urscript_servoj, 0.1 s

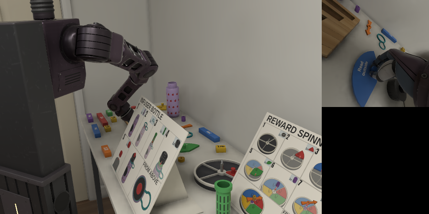R joints 71 1 -130 73 57 -78 151, 473 -35 22, 0 0 -100, 56 -83 0, 5, tips 13 31 103, 20 50 105, 5 47 104, -8 34 53, -17 33 48. Torso joints 747. Base. Camera -650 -772 596, 83 46 -31, 47 -88 -5
servoj([1.2475, 0.0125, -2.2742, 1.2767, 0.9862, -1.3580, 2.6301])
rq_move(239)
set_thumb([0.013, 0.031, 0.103])
set_index([0.020, 0.050, 0.105])
set_middle([0.005, 0.047, 0.104])
set_ring([-0.008, 0.034, 0.053])
set_little([-0.017, 0.033, 0.048])
set_torso([0.747])
set_base([0.000, 0.000, 0.0000])

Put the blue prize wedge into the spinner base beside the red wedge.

servoj([1.2803, 0.0298, -2.2604, 1.3284, 0.9955, -1.3819, 2.6355])
rq_move(255)
set_thumb([0.014, 0.039, 0.101])
set_index([0.019, 0.043, 0.103])
set_middle([0.005, 0.043, 0.103])
set_ring([-0.008, 0.034, 0.051])
set_little([-0.017, 0.033, 0.047])
set_base([0.000, 0.000, 0.0001])
